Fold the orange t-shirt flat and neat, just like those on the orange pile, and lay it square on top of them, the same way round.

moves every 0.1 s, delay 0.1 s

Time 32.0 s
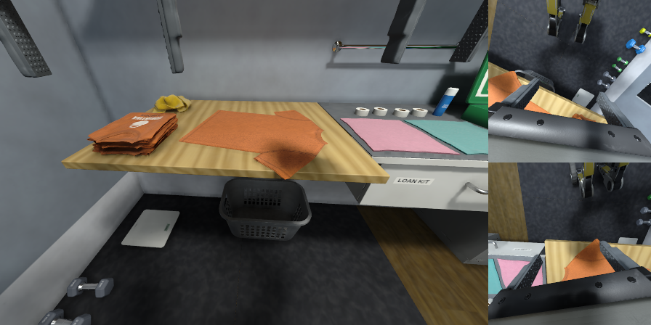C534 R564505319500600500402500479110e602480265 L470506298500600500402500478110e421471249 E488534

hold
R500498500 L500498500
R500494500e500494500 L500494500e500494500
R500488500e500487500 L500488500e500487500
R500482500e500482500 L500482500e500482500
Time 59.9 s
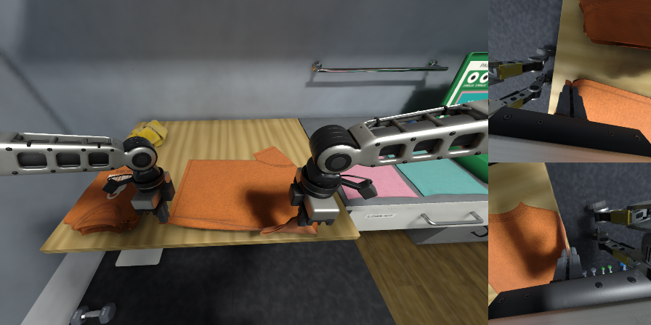C543 R537597304500600495501495400002e605522292 L446614313500598482499518598004e394530283 E498543

R501494541497500499500e488497509 L500498513495500500500
R500498542497500500500e485501511 L500499514495501500500
R500502542497500500500 L500500514495500500500
R500506541497501500500 L500501513495500500500
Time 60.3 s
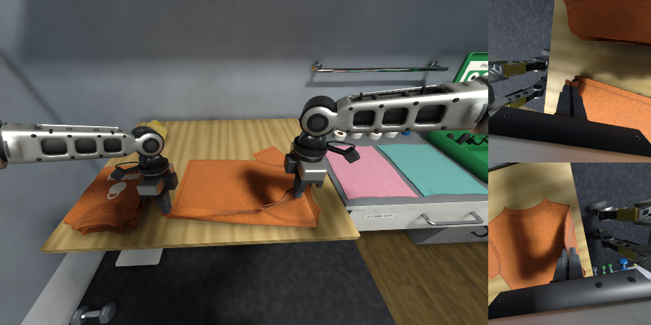C543 R537594322500600490501490400002e599521296 L446613319500597475500525597004e398531288 E498543

R500509538497501500500 L500503513495501500500
R501513535497500500500 L500504512495501500500
R501516533497500500500 L500505511495500500500
R500518529497501500500 L500506509496500500500
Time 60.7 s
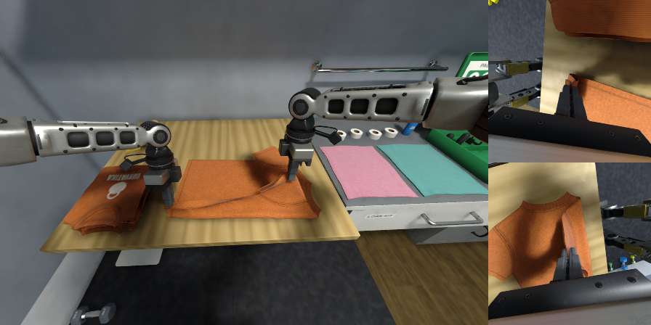C543 R537598338500599485500485401002e591526302 L446614325500594467500533594004e404533292 E498543

R500519525498501500500 L500507508496500500500
R500520521498500500500e477512508 L500508507496500500500
R500521518498500499500 L500507506496500500500
R500521514498501499500 L500507504496501500500
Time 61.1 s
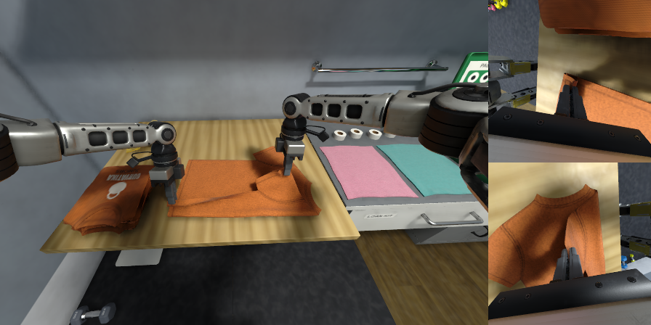C543 R537606350499598480500480402002e580532306 L446617329500592461500539592003e409537295 E498543

R500521510498501500500 L500507503497501500500
R500519507498500500500 L500507502497500500500
R500518505498500500500 L500507502497500500500
R500516503498500500500 L500506501497500501500e510502504
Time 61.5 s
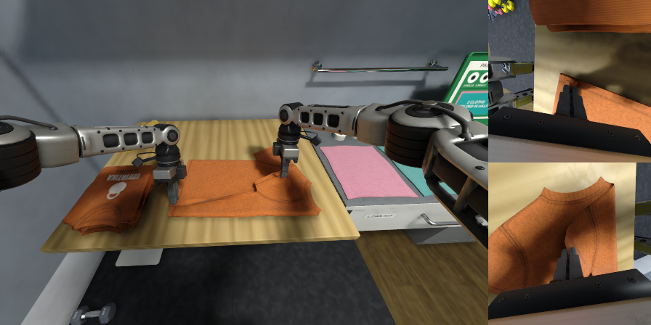C543 R537615354500597476499476403002e571540308 L446620330500590456501544590003e413540297 E498543

R500514502 L500505500
R500508501 L500503500499500500500
hold
hold
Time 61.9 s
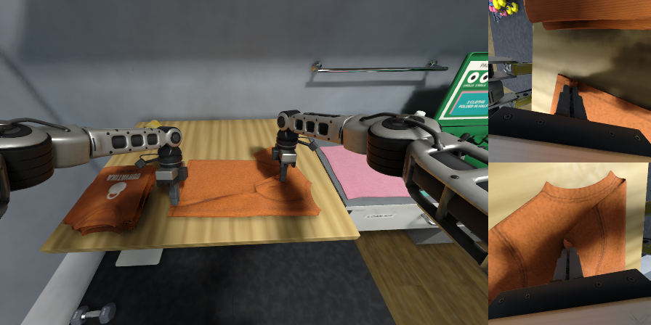C543 R537621355500597474499474403002e567544308 L446622330500589454501546589003e416542298 E498543

hold
hold
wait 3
R500493494 L500497499502500500500
R500485488 L500495497504500500500
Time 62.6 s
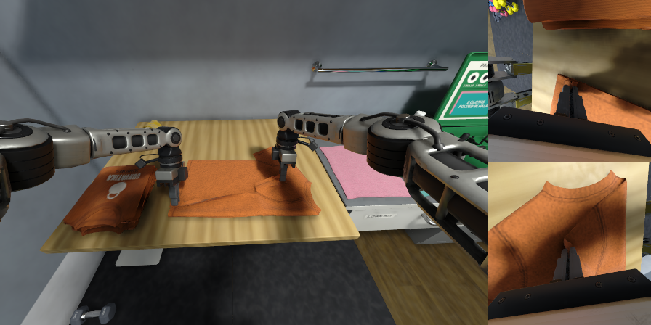C543 R537621355500597475499475403002e567544308 L446622330500589454501546589003e416542298 E498543

R500480486 L500494495505500500500
R500480485499500500500 L500494494506500500500
R500481484e517482497 L499494494506500500500
R500482483e517483496 L499494493506500500500
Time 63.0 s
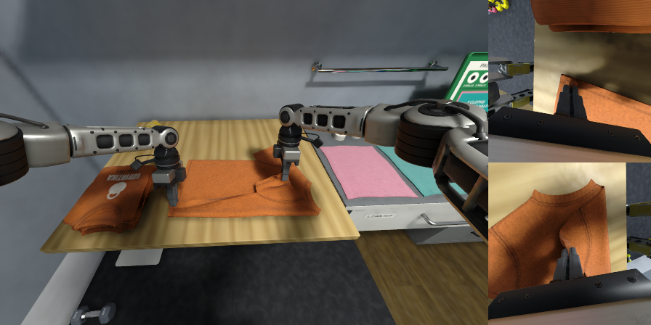C543 R537613349500597475499475403002e576538307 L446620328499592462501538592003e411538296 E498543

R500484482 L500496493506500500500
R500485480 L500497492505500500500
R500485477 L500497491506500500500
R499486474501500500500 L500498489507500500500
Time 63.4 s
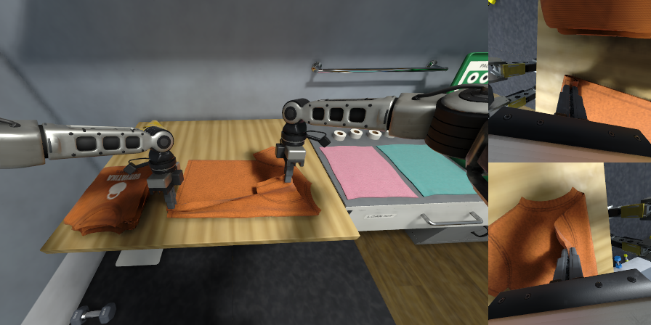C543 R537606341500597475499475403002e584532305 L446618325499595470501530595004e405535292 E498543

R499487473502500500500 L500498488507500500500
R500489473502500500500e517488491 L500498489507500500500
R500492478502500500500 L500498491505500499500
R500495485 L500499494503500499500
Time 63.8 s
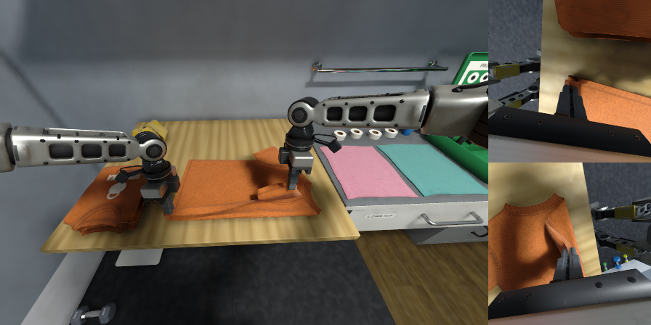C543 R537599328500598479499479402002e593525300 L446617320500598481501519598003e397531287 E498543

R500501497 L500501498500500500500
R500508507 L500503501497500500500
R500515515498500500500 L500504504494500500500
R500519520497500500500 L500505506492500501500e514502512
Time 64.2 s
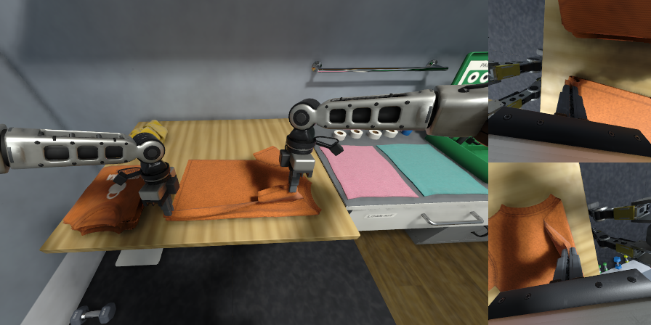C543 R537602330500597478499478403002e592527301 L446618320500597478501522597003e398532288 E498543

R500521521497500500500 L500506507491500501500
R500520520498500500500 L500505507491500500500
R500518518498500500500e482509507 L500504506492500500500
R500516516498500500500e484510505 L500504505493500500500
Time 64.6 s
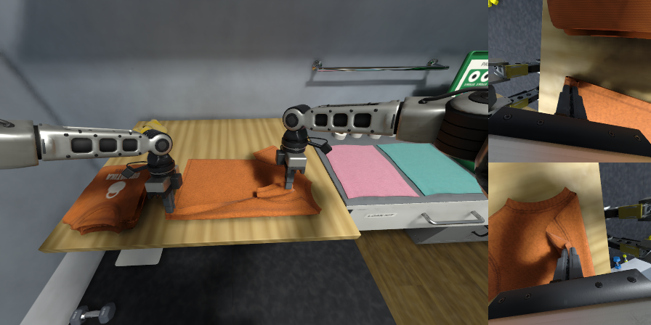C543 R537611339500596473499473404002e584533305 L446619322499594465501535594003e405535293 E498543

R500514515498500500500e482512506 L500504505494500500500
R500513514497500500500 L500504504494500500500
R500512514497500500500 L500503505494500500500
R501512512497500500500 L500504504494500500500
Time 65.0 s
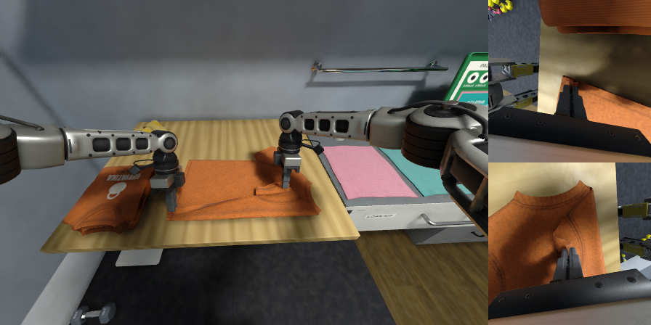C543 R537617344500595469499469405002e578538307 L446622324500590457501543590003e409537295 E498543

R500511512498500500500 L500503505495500500500
R500509511498500500500 L500503504495500500500
R500506506
hold
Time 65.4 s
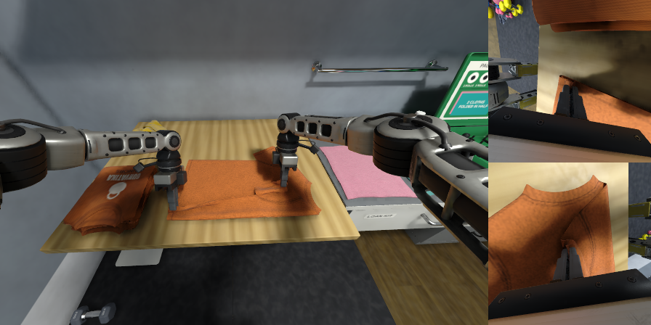C543 R537621349500594466499466406002e569544308 L446623326500587450501550587003e415541298 E498543

L500500500
hold
hold
hold
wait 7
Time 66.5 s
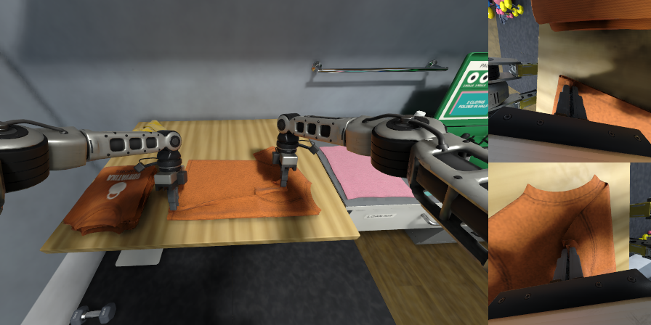C543 R537621349500594466499466406002e568544308 L446623326500587450501550587003e415542298 E498543

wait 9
R500488496 L500497498502500501500
R500476491501500500500 L500495497505500500500
R500472487503500500500 L500493496506500500500
R500474484503500500500e525476496 L500493496506500500500
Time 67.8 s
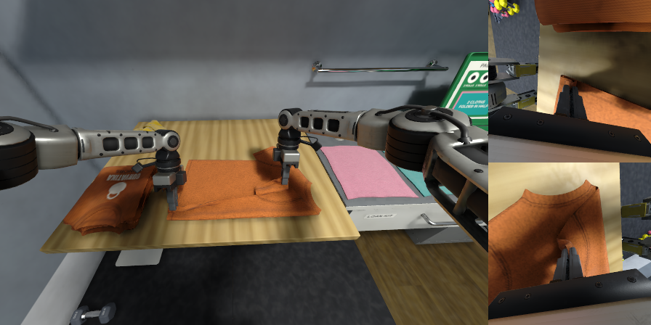C543 R537615347500595468499468405002e573541307 L446622325499589455501545589003e412540297 E498543

R500475483502500500500 L500494496506500500500
R500476482503500500500 L500494495506500500500
R500478479504500500500 L500495494505500500500
R500478476504500500500 L500495495506500500500
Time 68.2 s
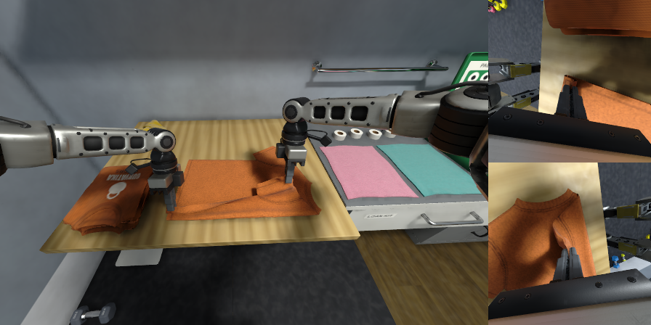C543 R537604339500596473499473404002e584531305 L446619323499593463501537593003e407535294 E498543

R499479473505500500500 L500496495506500499500
R499481470506500500500 L499497494506500499500
R500485469506500500500e521485486 L499498494506500500500
R500490468506500500500e518487487 L500499494506500500500
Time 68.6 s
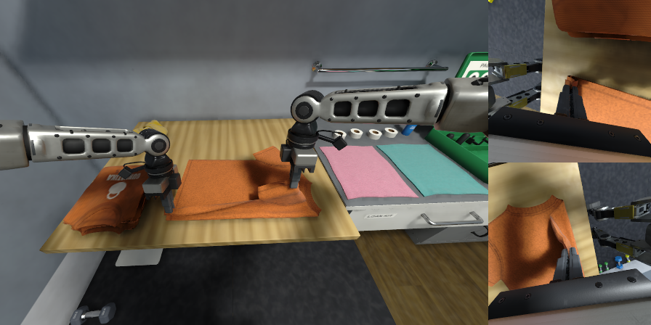C543 R537595327500598482499482402002e595524300 L446617321500596472502528596003e401533290 E498543

R499497466507500500500e516492488 L500500493507500500500
R499503465507500500500e515496489 L500501492508500500500
R500506464507500500500e511498491 L500501490508500500500
R500508465507500500500 L500501490508500500500
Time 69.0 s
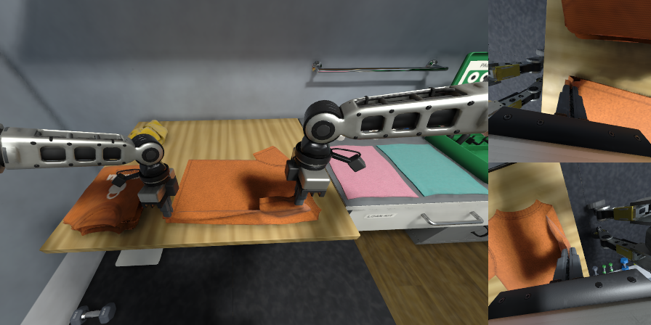C543 R536594312500600493499493400002e602520294 L446617318500598483502517598003e397531287 E498543

R499510468505500500500 L499503490508500500500
R499514470503500500500 L500503490507500500500
R500521472 L500503491507500500500
R500526475 L500502492506500500500e493496493
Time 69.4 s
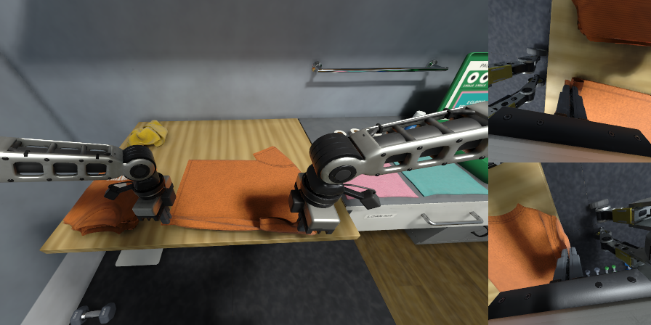C543 R536600298500600500499500400002e605521292 L446618313500600494502506600003e393530282 E498543

R500524480 L500501494504500499500
R500519487 L500501496502500500500
R500511499498500500500 L500501499
R500503510495500500500 L500500502499500500500
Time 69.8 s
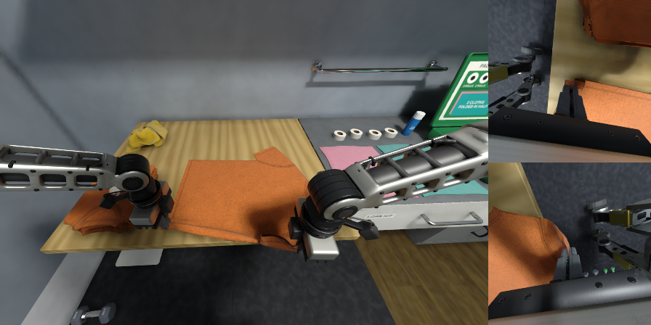C543 R536610290500600500499500400002e603528294 L446619311500600499501501600003e390530280 E498543

R500500521493500500500 L500500505496500500500
R500500527492500500500 L500500507494500500500
R500500529491500500500 L500500508493500500500
R501500529491500500500 L500500509493500500500
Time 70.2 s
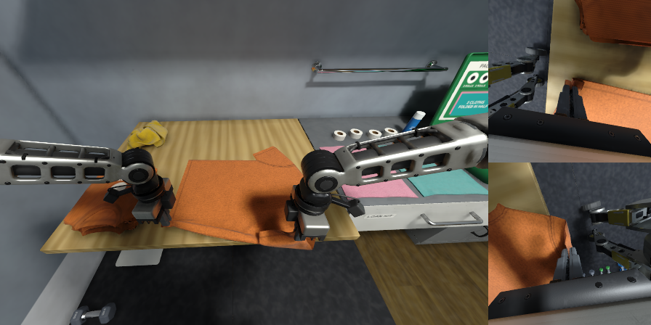C543 R536610300500599488499488401002e602528295 L446619313500600493501507600003e392530282 E498543

R501500530492500501500e489502507 L500500510493500500500
R500500530492500501500e487502509 L500500509492500500500e512501510
R500500530492500500500e483505511 L500500508492500500500
R501502530492500500500 L500500508493500501500
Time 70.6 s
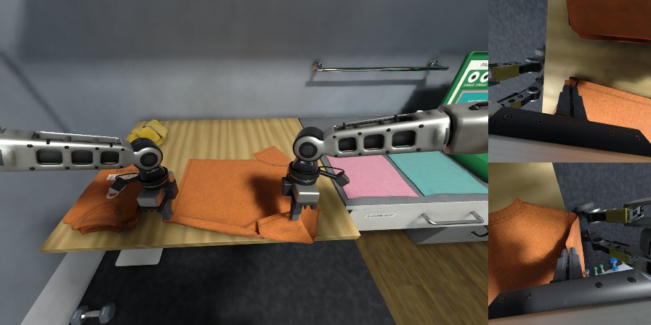C543 R536609313499597475499475403002e598529298 L446619317500598481501519598003e396531286 E498543

R501503528492500500500 L500501507494500500500
R500504526493500500500 L500501507494500500500
R500504525494500500500 L500501506494500500500
R501506524494500500500 L501502505494500500500
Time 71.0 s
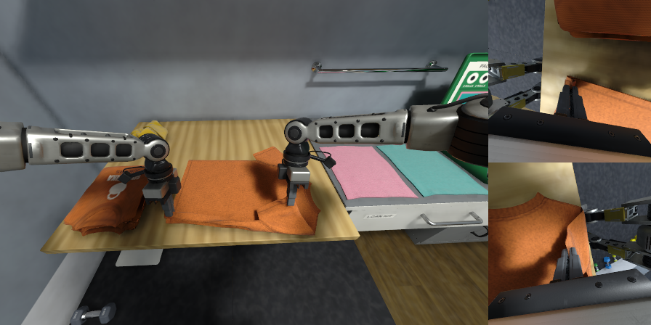C543 R536611325499593464499464407002e590533302 L446620320500596471501529596003e401532290 E498543

R500507523494500500500 L500502505494500500500
R500507521495500500500 L500503505495500500500
R500507520496500500500 L500503505495500500500
R500507518497500500500 L500503505495500501500
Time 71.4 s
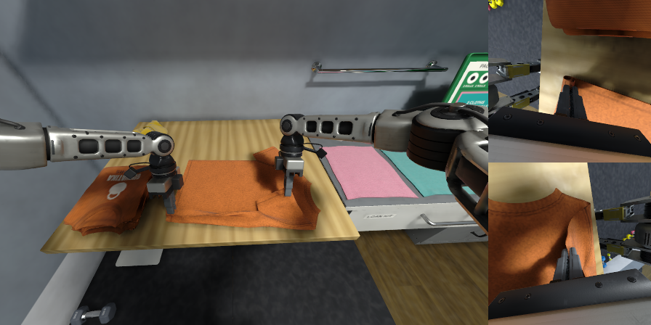C543 R537614335499590456499456410002e581539306 L446621322500593464501536593003e405535293 E498543

R500508517497500499500 L500504505495500501500
R501508517497500499500 L500504505495500500500
R500509515498500500500 L500504504495500500500
R500509513499500500500 L500503503495500500500
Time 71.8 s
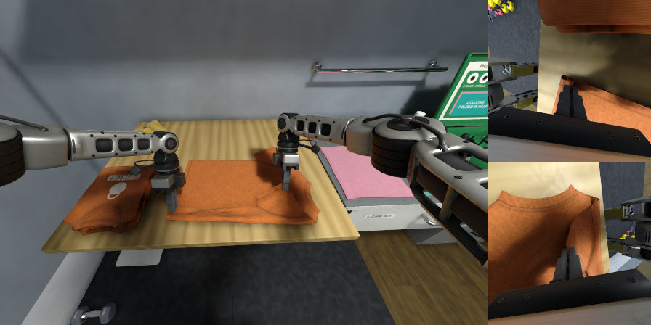C543 R537618342499587451499451413002e569544308 L446622325499590456501544590003e410538296 E498543

R501505508499500500500
hold
R500500500 L500500500
hold
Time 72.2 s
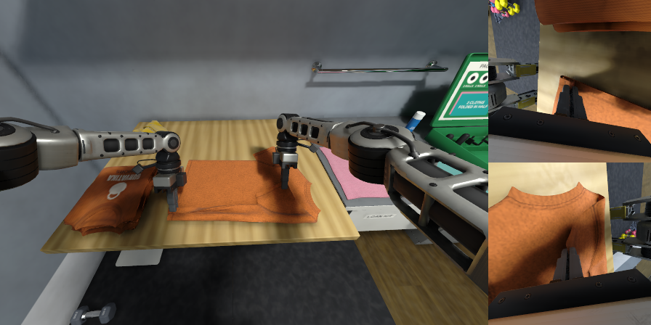C543 R537619345499587450499450413002e560548308 L446623325499588453501547588003e413540297 E498543

hold
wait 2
R500501502501500500500 L500500501
R500502505503500500500 L500500502499500500500
R500503507504500500500 L500501502498500500500
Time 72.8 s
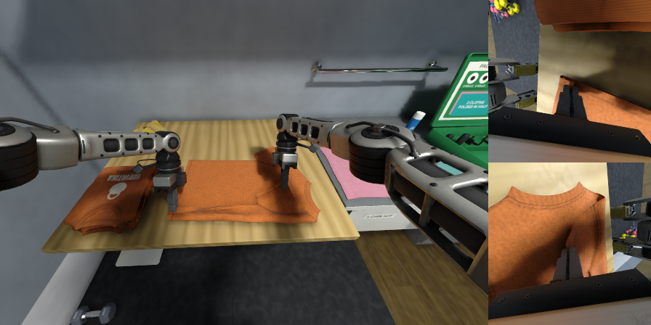C543 R537620345499587451499451413002e560548308 L446623325499589453501547589003e413540297 E498543

R501503509505500500500
R500503509506500500500 L500501502499500500500
R500503509506500499500 L500501502498500500500
R501503508505500500500
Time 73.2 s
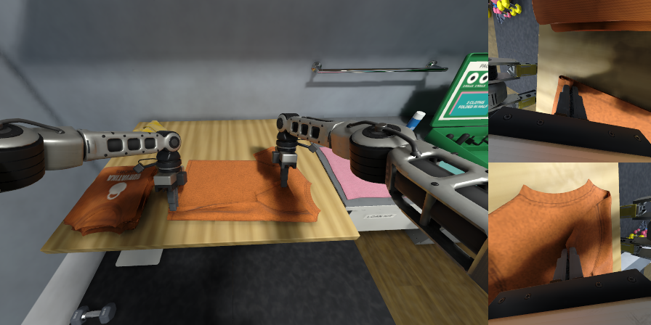C543 R537621349499591458499458409002e561548308 L446623326499588452501548588003e414541298 E498543

R500503506503500500500 L500500501
R500501503502500500500 L500500501
hold
hold
